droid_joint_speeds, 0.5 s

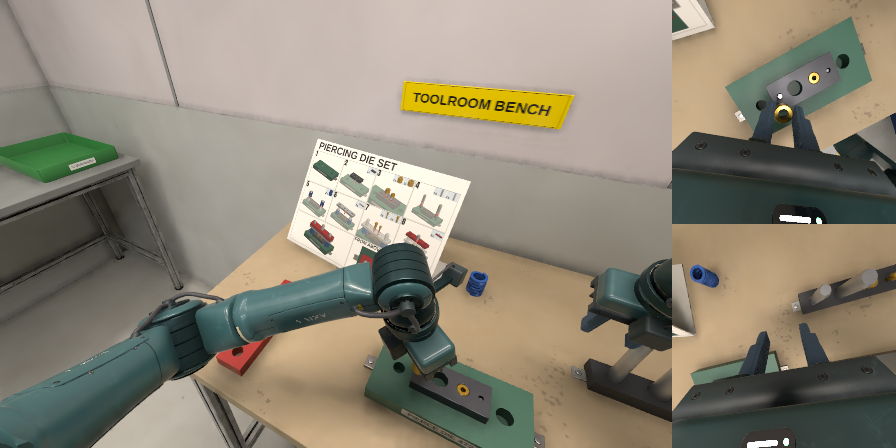R joints 44 57 -36 119 -125 102 60, 461 -311 1017, 35 -11 -93, -31 -95 -1, 42. L joints 53 11 -65 108 -130 97 24, 396 -55 957, 18 -26 -95, -83 -56 0, 24. Torso joints 443. Base. Camera 115 19 1389, 80 18 -57, 22 -98 0

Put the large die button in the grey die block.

[0.07, 0.10, 0.08, -0.37, 0.00, -0.03, -0.07, 0.62, 0.02, -0.18, -0.10, -0.26, -0.03, -0.14, -0.15, 1.00, 0.000, 0.000, 0.000, 0.000]
